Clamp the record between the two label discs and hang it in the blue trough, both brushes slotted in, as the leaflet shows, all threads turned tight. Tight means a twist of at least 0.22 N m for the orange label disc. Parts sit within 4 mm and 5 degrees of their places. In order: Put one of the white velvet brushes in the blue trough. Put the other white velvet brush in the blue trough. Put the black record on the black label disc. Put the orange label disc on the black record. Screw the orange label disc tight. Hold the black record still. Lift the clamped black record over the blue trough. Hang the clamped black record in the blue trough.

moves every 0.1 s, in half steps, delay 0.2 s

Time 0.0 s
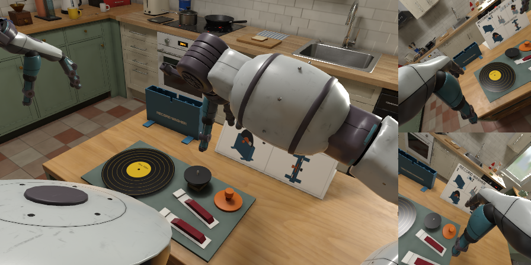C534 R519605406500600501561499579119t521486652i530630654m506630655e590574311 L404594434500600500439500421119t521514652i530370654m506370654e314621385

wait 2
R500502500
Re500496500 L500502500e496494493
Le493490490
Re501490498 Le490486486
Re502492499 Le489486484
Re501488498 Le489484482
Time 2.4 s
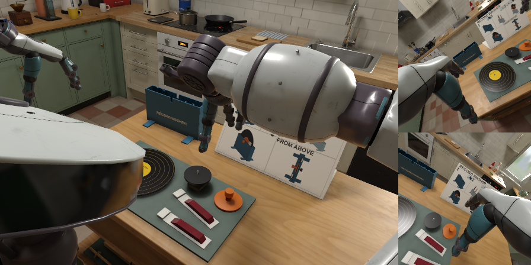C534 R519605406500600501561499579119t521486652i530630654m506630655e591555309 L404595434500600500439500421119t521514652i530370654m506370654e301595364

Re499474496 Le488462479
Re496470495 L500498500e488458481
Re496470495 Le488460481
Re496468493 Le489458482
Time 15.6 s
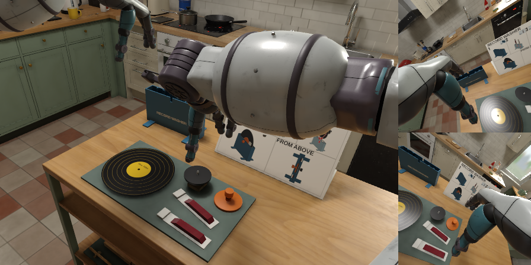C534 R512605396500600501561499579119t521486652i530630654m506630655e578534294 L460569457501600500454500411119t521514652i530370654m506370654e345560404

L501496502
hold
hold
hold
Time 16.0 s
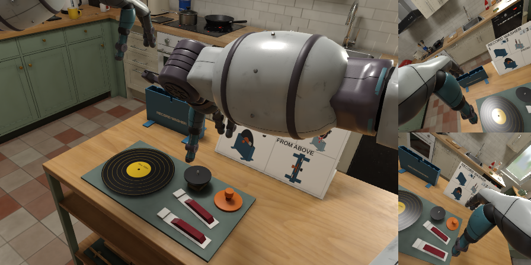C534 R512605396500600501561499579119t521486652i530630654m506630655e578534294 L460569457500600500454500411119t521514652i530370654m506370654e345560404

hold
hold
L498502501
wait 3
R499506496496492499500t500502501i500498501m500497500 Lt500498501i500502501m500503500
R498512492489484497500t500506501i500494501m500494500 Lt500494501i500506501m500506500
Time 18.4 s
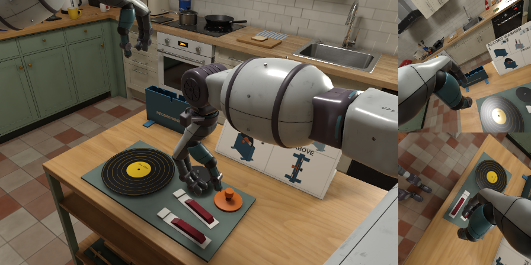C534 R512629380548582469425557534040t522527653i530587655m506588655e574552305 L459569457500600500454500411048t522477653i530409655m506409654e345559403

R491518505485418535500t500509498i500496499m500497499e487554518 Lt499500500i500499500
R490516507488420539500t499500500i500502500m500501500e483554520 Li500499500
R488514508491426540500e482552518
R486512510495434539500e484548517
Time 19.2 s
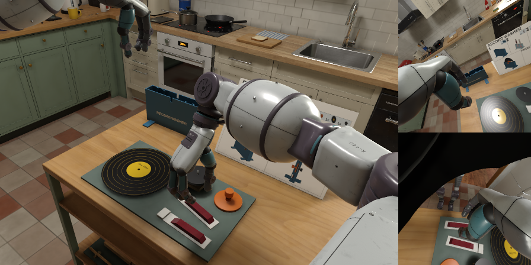C534 R506636384516599498423512438034t521530653i530585654m506586654e569572311 L459569457500600500454500411043t521474653i530410655m506410654e345559403

R490552501501476516500e485540506
R491570498498486509500e487544504
R494578495499494504500e490542501
R496580495e493540498
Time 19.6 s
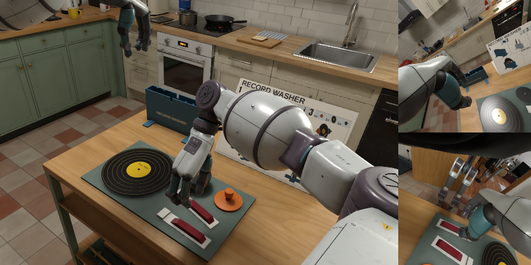C534 R503644385501600500437501422034t521531653i530585654m506586654e566581312 L459569457500600500454500411043t521474653i530410655m506410654e345559403

R496574493
R496556495
R497532497
hold
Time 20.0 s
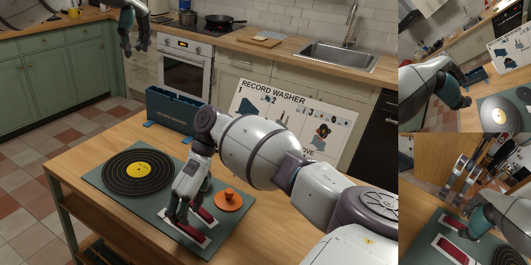C534 R502660384500600499438499421034t521531653i530585654m506586654e564589312 L459569457500600500454500411043t521474653i530410655m506410654e345559403

hold
hold
hold
hold
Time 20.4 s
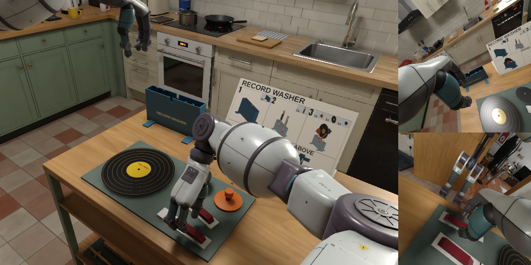C534 R501662384500600500438500421034t521531653i530585654m506586654e564590312 L459569457500600500454500411043t521474653i530410655m506410654e345559403

R500502500
R500508500
R498512501
R498512501
R498510501
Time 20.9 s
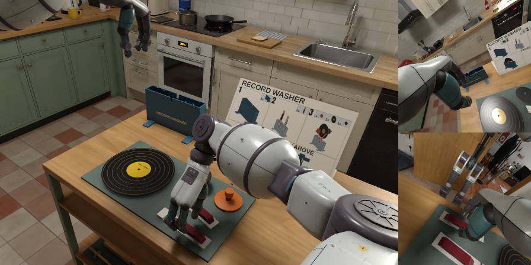C534 R501664384500600500438500421034t521531653i530585654m506586654e564591312 L459569457500600500454500411043t521474653i530410655m506410654e345559403

R499510498
R499512498
R500512500499502498500
R498512501
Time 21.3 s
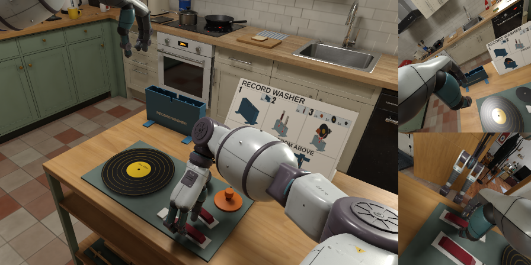C534 R501666383500600500438500421034t521531653i530585654m506586654e564592312 L459569457500600500454500411043t521474653i530410655m506410654e345559403

R498510501500500500500
R500510500e500498500
R500510500
R500512500
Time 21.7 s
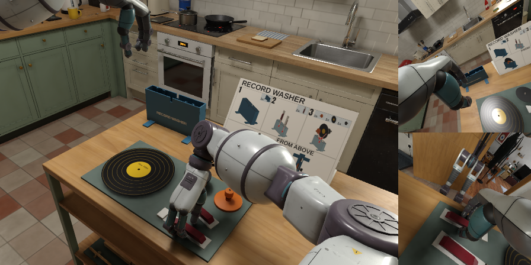C534 R501668384500600500438500422034t521531653i530585654m506586654e563593312 L459569457500600500454500411043t521474653i530410655m506410654e345559403

R500512500
R500500500
Rt500499500
R500500500
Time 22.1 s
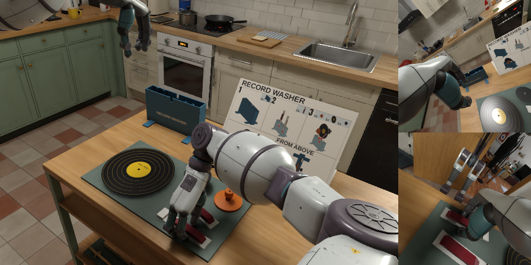C534 R501669383501600500438500422035t521530653i530585654m506586654e563593312 L459569457500600500454500411043t521474653i530410655m506410654e345559403

hold
hold
hold
R500502500
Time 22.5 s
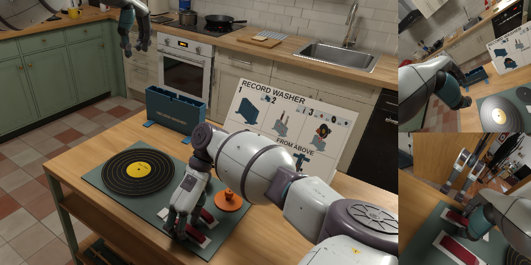C534 R501669383500600500438500422035t521530653i530585654m506586654e563593312 L459569457500600500454500411043t521474653i530410655m506410654e345559403

hold
R500504500
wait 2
R500502500t500503500i500497500m500497500
R500500500t500505500i500496500m500495500
Ri500496500
R500500500t500505500i500495500m500495500 L502498499
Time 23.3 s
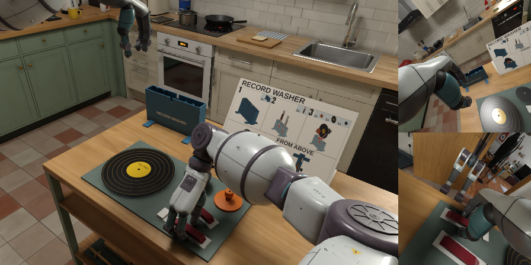C534 R501669383500600500438500422031t521532653i530583654m506583654e563593312 L459569457500600500454500411043t521474653i530410655m506410654e345559403

Rt500504500i500496500m500495500 L506498498
Rt500504500i500495500m500501500 L512498497500498500500
Rt500504500i500495500m500502500 L515498496
Rt500500499i500495500m500502500 L517498495500496500500
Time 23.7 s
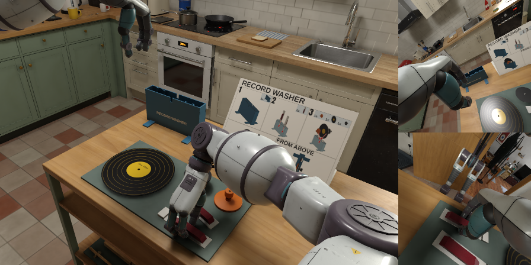C534 R501669383500600500438500422022t521536653i530578655m506579654e563593312 L460569457501600500454500411043t521474653i530410655m506410654e346559404

Ri500494500 L520498496
Rt500506499i500496499m500498500 L524498495500496500500
Rt502516497i500493497m500495499 L526496495
R502498501t503525493i500488495m500493497 L529496492500496500500
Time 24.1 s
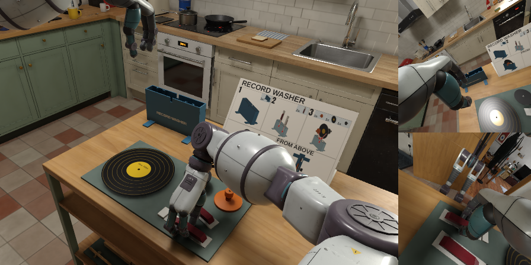C534 R501669383500600500438500422022t521535653i530574655m506581654e563593312 L464568455501600500457500410043t521474653i530410655m506410654e349559406

R500476500t503525492i499486494m500494497 L531496491501496502500
R501450502502500499500i499484494m500493497 L533496491501494502500
R499426511509506504500t502522493e522462489 L535494490500494500500
R498420521519512507500m501492497e529460479 L536494488500494500500
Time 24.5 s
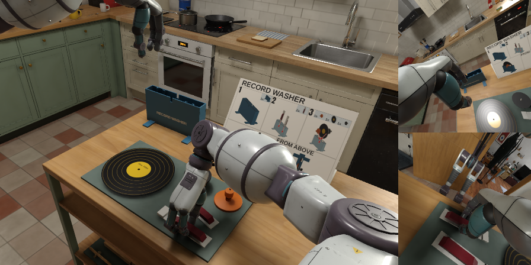C534 R501664384500600500438500422017t522540653i529576655m506580654e564591312 L471567454500600500460500409043t521474653i530410655m506410654e356558408

R496426537532520510500e538472466 L537494489500494500500
R492438550544524514500e542490452 L538494489500494500500
R491448561553532518500e547506440 L539498491501494502500
R487442570562536521500e547514432 L539494491502494501500
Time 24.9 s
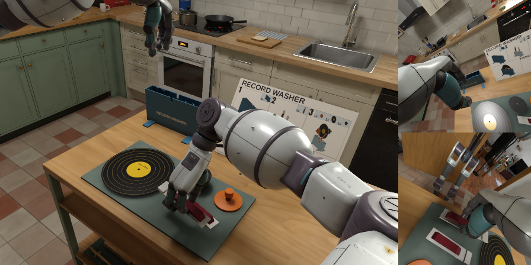C534 R499649392496598521428512431017t521540653i529576655m506579654e571585306 L478566452500600499464499407043t521474653i530410655m506410654e363557410

R485434579569540524500e544526429 L538494489
R483430586574542524500e536538431 L534494488500496500500
R482430589576544526500e525546441 L532496489500494500500
R480434589576542526500 L527496494500494500500
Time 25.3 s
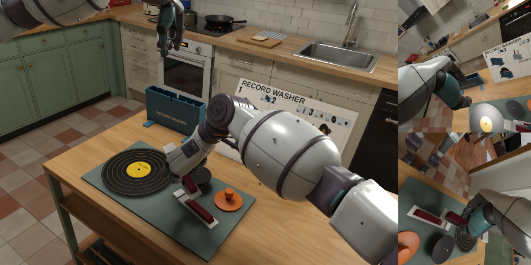C534 R497635410495577564410525463017t521540653i529576655m506579654e579589294 L486565449500600500467500406043t521474653i530410655m506410654e371556412

R481442578569536522500 L524502495500496500500
R482452568559530518500 L520506496
R480454562555528517500 L515510496500498500500
R480458560553526516500 L510514497
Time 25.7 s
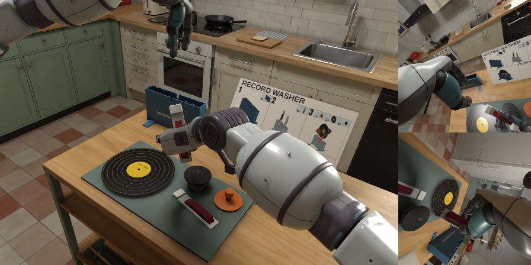C534 R494621428507541591402519499017t521540653i529576655m506579654e578600288 L491565448500600500470500405043t521474653i530410655m506410654e377556413

R483462555548524513500 L504518499
R487468549541522511500 L498516501e491502498
R490476538534520509500 L498516501
R492484529527516507500 L498512501
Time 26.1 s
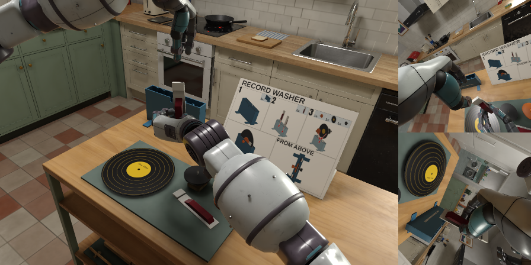C534 R491611440520512597402506520017t521540653i529576655m506579654e564625289 L493568448500600500471500404043t521474653i530410655m506410654e377557413

R495492518518510505500 L500512500
R498496509
hold
hold
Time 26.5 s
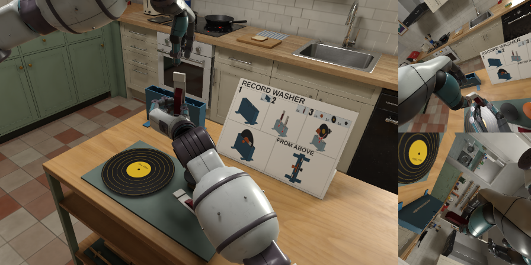C534 R491608444527501596404500527017t521540653i529576655m506579654e552637289 L492570448500600500471500404043t521474653i530410655m506410654e377557413

hold
hold
hold
hold
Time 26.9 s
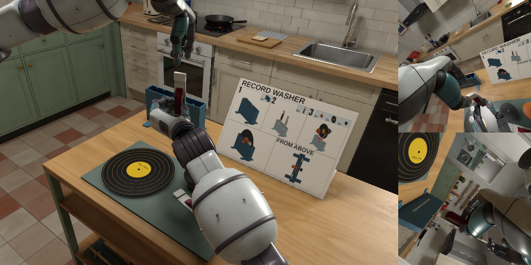C534 R491608444527501596404500527017t521540653i529576655m506579654e552638289 L492570448500600500471500404043t521474653i530410655m506410654e377557413

L502500499
hold
hold
hold
L500514500t500499500i500502500m500502500
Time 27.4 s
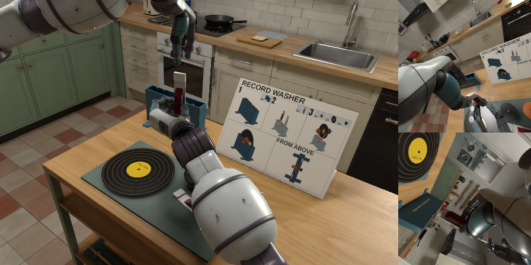C534 R491608444527501596404500527017t521540653i529576655m506579654e552638289 L493570448500600500471500404043t521474653i530410655m506410654e377557413

L499528498500498500500t500496500i500505500m500505500
L498538499i500505500
L498536499500498500500t500496500i500505500m500505500
L499536498t500496500i500505500m500505500
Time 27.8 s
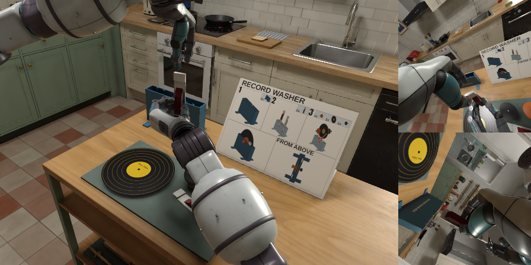C534 R491608444527501596404500527017t521540653i529576655m506579654e552638289 L492575448500600500472500404036t521471653i530414655m506414654e376559413

L499536498i500505500m500505500
L500532500t500496500i500505500m500505500
L500528500t500496500i500505500m500505500e494506500
L500516500t500496500i500505500m500505500
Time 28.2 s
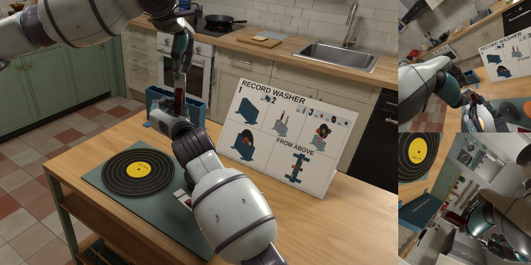C534 R491608444527501596404500527017t521540653i529576655m506579654e552638289 L492582447500600500472500404026t521467653i530420655m506420654e375563413

Lt500496500i500505500m500505500
Lt500496500i500505500m500505500
Lt500496500i500506500m500505500
Lt500496500i500506500m500505500
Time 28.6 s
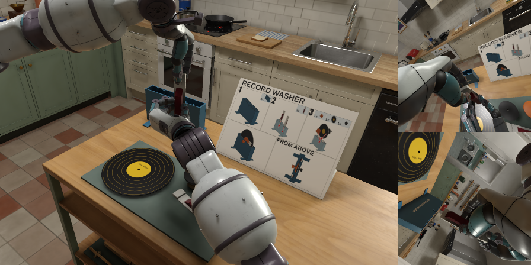C534 R491608444527501596404500527017t521540653i529576655m506579654e552638290 L492584447500600500472500404015t521462653i530426655m506426655e374563413

Lt500496500i500506500m499500500
Lt500495500i500502500m500498500
Lt500499500i500502499m500501500
Lt500494498i500506498m500505499
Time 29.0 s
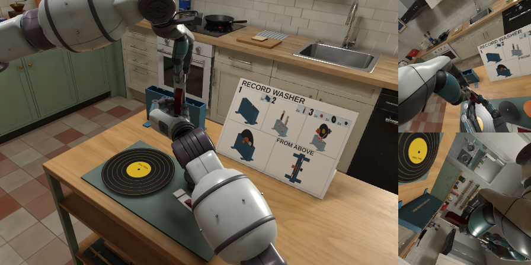C534 R490608444527501596404500527017t521540653i529576655m506579654e552638289 L492584447500600500472500404008t522458653i530431656m506428655e374563413

Lt501488496i500511496m500507498
Lt502483494i500513495m500506497
hold
Rt502516495i500488496m500494497 Lt501483494i499513495m501506497
Rt501506499i500496499m500498499 Lt501483495m501506498
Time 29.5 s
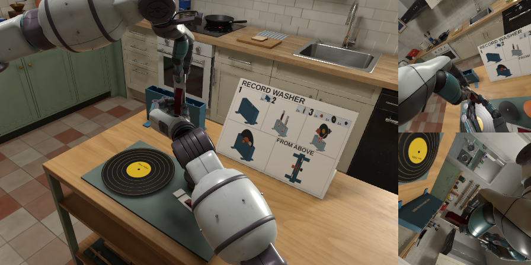C534 R491608444527500596404500527017t521540653i529576655m506579654e552638289 L492584447500600500472500404005t522457653i530432655m506431654e374563413

Rt500499500i500501500m500501500
hold
Rt500499500m500501500
Rt500499500i500501500m500502500
Rt500497500i500503500m500504500
Rt500493499i500509499m500507500
Rt500492500i500507500m500505501
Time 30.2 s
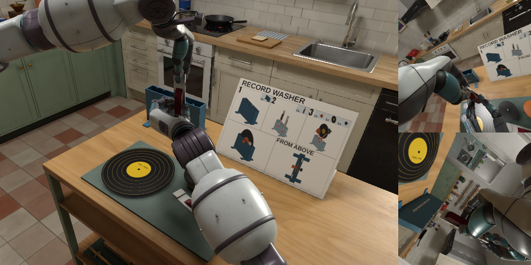C534 R491608444527501596404500527022t521537653i530578655m506581654e552638290 L492584447500600500472500404005t522457653i530432655m506431655e374563413

Rm500502500
Rt500498500m500499500
hold
R498500494t500501500
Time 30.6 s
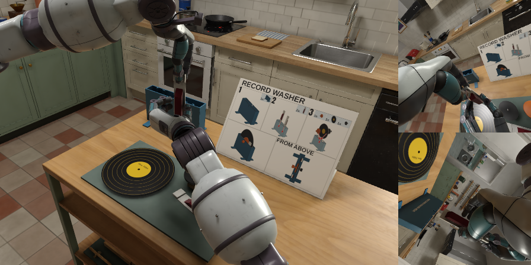C534 R491608444527501596404500527036t521529653i530586655m506586654e552638290 L492584447500600500472500404005t521457653i530432655m506431655e374563413

R493500475
R487500449
R484502423493498498500
R486504415486494496500e535496455 L499498502
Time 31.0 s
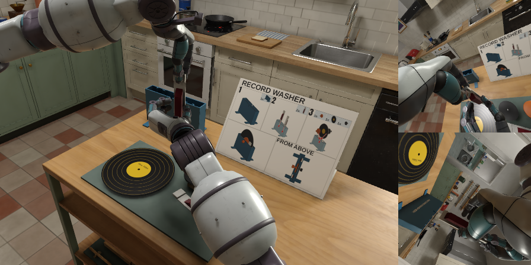C534 R489609439527501596404500527035t521530653i530586655m506586654e552640286 L492584448500600500472500404005t521457653i530432655m506431655e374563413

R498510430473486493500e567446474 L498498521501502504500
R514518454458480491500e598388499 L496502545502506506500
R528522473451476489500e607348517 L495504568504508507500
R532526480447474488500e593342525 L492506579505508509500
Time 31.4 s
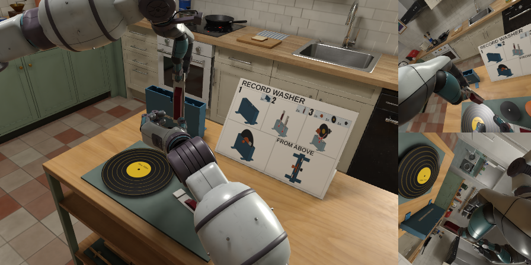C534 R488611424520517597402508519035t521530653i530586655m506586654e564631280 L492584451498600500470500405005t521457653i530432655m506431655e374562413

R532526480445474489500 L490504582505510511500
R531522478442472488500 L490500586507510510500
R533522478438470487500 L489498591507512510500
R535528477432466486500 L487502599507512510500
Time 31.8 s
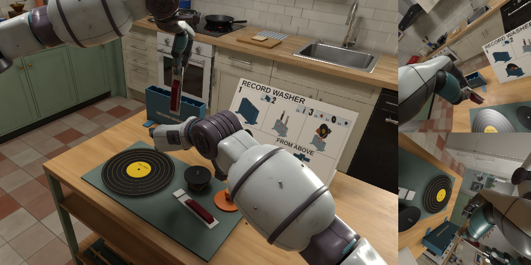C534 R493618419506549587402520496035t521530653i530586655m506586654e579604286 L490585469490599504464500407005t521457653i530432655m506431655e377562414

R538534479423462485500 L487502614508514512500e530488504
R536536481420462484500 L488504624510514514500e538484503
R534534482422464483500 L487502627511516516500e547484503
R530534481429466483500 L486504623511516516500e553490503
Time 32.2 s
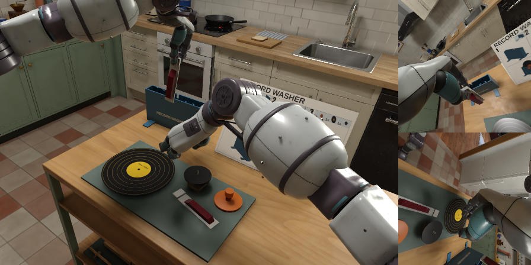C534 R500626413495585553410519461035t521530653i530586655m506586654e574588300 L487585491482598509455500411005t521457653i530432655m506431655e384559414

R526532482437470483500 L485502621510516514500t503483494e559488504
R524548483448476486500 L487502614510514514500
R524576481461482488500 L489506605510514512500
R522600481475490493500 L494520574509510510500
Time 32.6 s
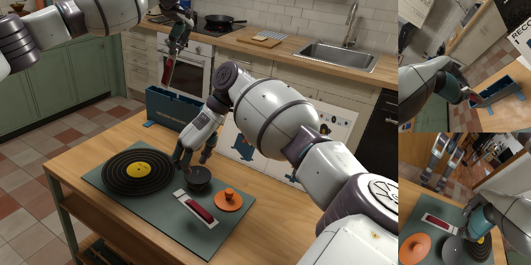C534 R506635407497599511422504437035t521530653i530586655m506586654e561582317 L483586517473595516446499416004t522457653i530432655m506431655e397557415

R520604482488496495500e482542503 L498534536
R515590485e496536493 L500532508
R509568487e500528492
R504542493 L498502499
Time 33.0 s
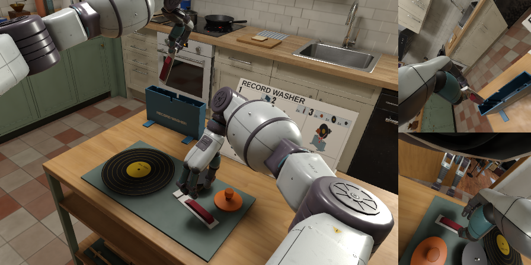C534 R510656403500600499426499433035t521530653i530586655m506586654e556591319 L483592527469593520442499418004t522457653i530432655m506431655e404558415

hold
hold
R500502500
hold
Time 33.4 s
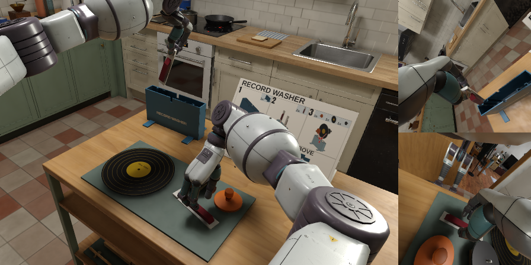C534 R510661402500600499425500433035t521530653i530586655m506586654e556593319 L482592527469593521442499418004t522457653i530432655m506431655e404559415

hold
hold
hold
hold
L498502499502500499500
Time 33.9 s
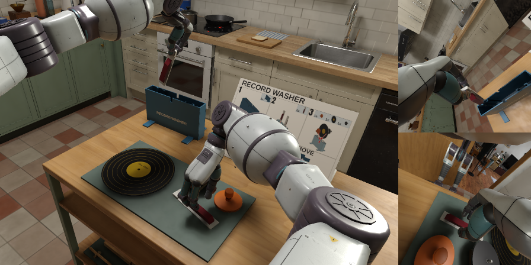C534 R510661402500600499425500433035t521530653i530586655m506586654e556593319 L482592527469593521442500418004t522457653i530432655m506431655e404559415

L493504498
L489504497501502498500
L489504497501502498500
L491506498501500498500
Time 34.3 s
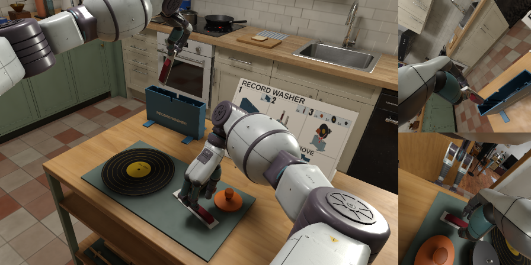C534 R511661402500600499425500433035t521530653i530586655m506586654e556593318 L481593526470593522442501419004t522457653i530432655m506431655e401560415

L494508500
L496510501
L497510503
L497510503
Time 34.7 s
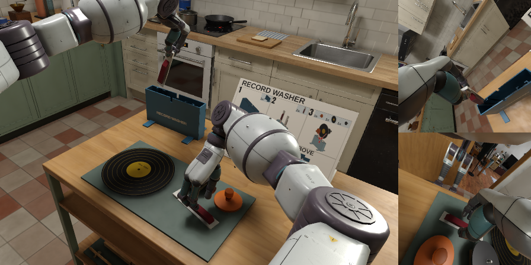C534 R510661402500600499425500433035t521530653i530586655m506586654e556593319 L480594526471593523442502419004t522457653i530432655m506431655e398561415

L496508501
L496510501
L496510501
L497510503
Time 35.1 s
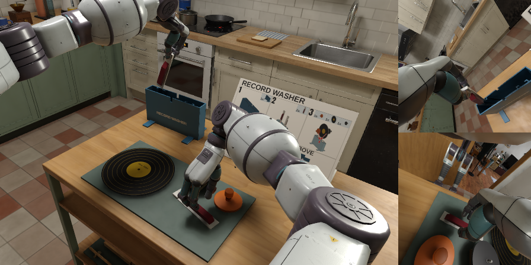C534 R510661402500600499425500433035t521530653i530586655m506586654e556593319 L479596527471593523442502419004t522457653i530432655m506431655e398562415

L497508503
L497508503
L498508501
L500500500
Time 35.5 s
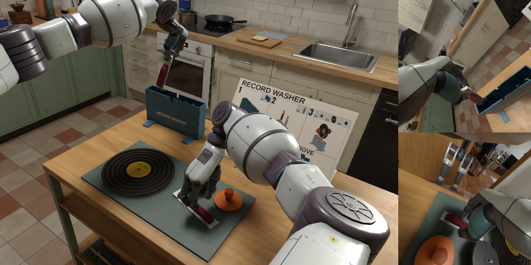C534 R510661402500600499425500433035t521530653i530586655m506586654e556593319 L478598527471593523442502419004t522457653i530432655m506431655e397563415

hold
hold
hold
hold
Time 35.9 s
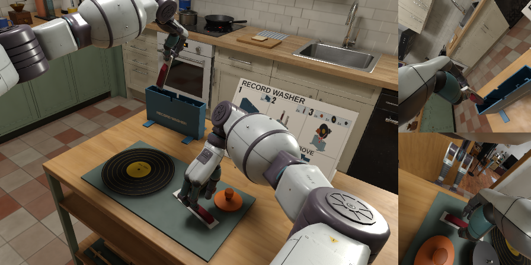C534 R510661402500600499425500433035t521530653i530586655m506586654e556593319 L478598527471593523442502419004t522457653i530432655m506431655e398563415

hold
L500496500
L500494500
L503494503502500499500
L508498506
L513500502
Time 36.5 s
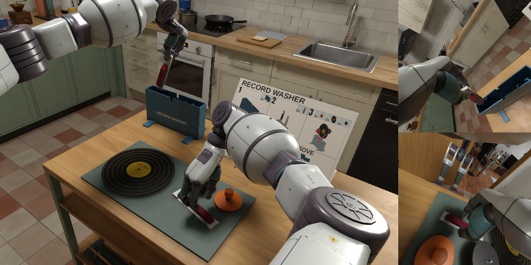C534 R510661402500600499425500433035t521530653i530586655m506586654e556593319 L478598527471593523442502419004t522457653i530432655m506431655e398563415

L516500497
L512496497497500497500
L499494502493500490500
L479490514486500479500
